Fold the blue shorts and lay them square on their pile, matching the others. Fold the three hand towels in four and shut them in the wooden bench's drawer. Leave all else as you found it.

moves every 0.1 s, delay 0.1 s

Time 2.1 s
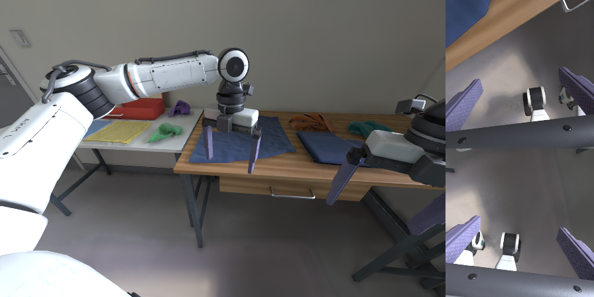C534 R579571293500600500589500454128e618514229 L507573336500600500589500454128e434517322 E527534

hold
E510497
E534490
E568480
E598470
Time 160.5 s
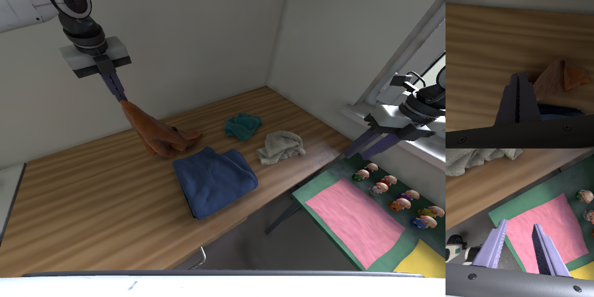C550 R608592319497600508599504488043e637529244 L417563359480595526576498565002e391510279 E500550

L492461490504510504500
L492461489504510504500
L492462488504509504500
L491462488505509504500
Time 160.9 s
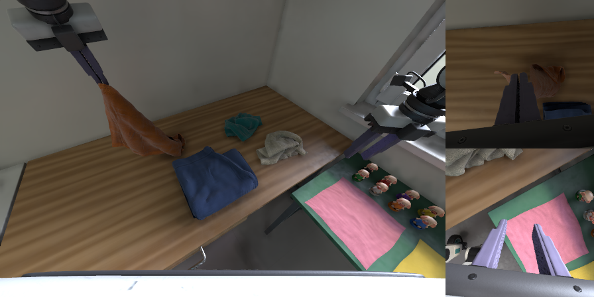C550 R608592319497600508599504488043e637529244 L414546355479591535585499553002e387504271 E500550

L491462487505510504500
L491463485505510503500e488493479
L490464484506509502500e488494478
L489464483506509502500e488497478
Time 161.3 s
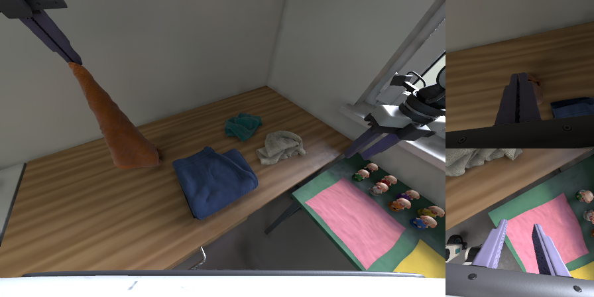C549 R608592320497600508599504488043e637529244 L409527347481586547592499539002e381502262 E500550

L489465482506509502500
L490465482506508502500
L490466481506508503500
L489466481506509503500
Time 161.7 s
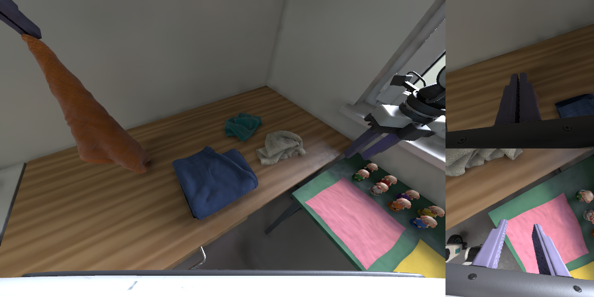C549 R608591319497600508599504488043e637529244 L405514340484581556596499528002e377502254 E500550

L490467482506509502500
L492473486504507501500
L494481491503504501500
L498491496502502501500
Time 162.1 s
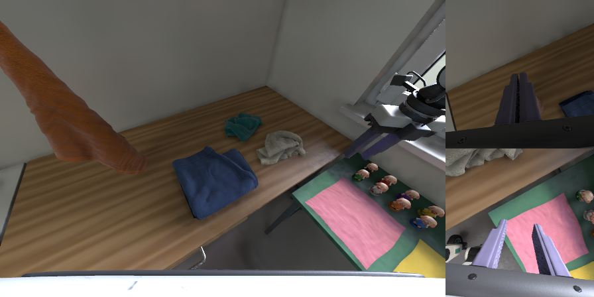C549 R608591320497600508599504488043e637529244 L401502334489577563598499518002e374502249 E500550

L500497499
hold
L500500500
hold
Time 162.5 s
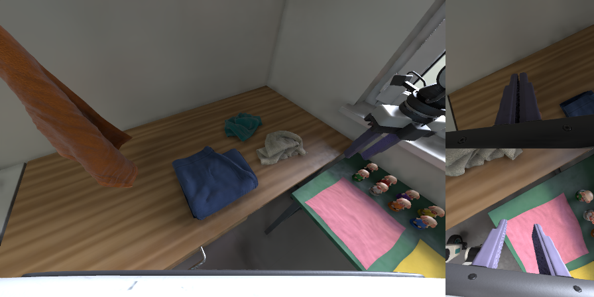C550 R608591319497600508599504488043e637529244 L401501334489576564598500518002e374502249 E500550

E510496
E535484
E569468
E598453
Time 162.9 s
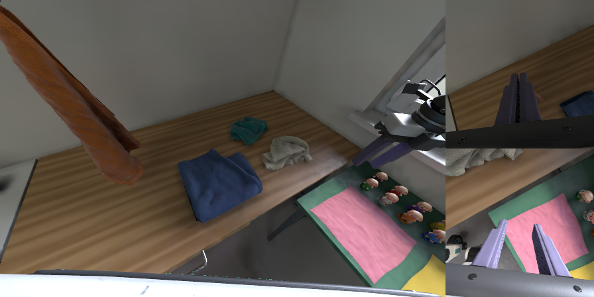C546 R618593305498600508597504476043e638530227 L415503344497576565600500505002e378504263 E507547

E613446
E608448
E585460
hold
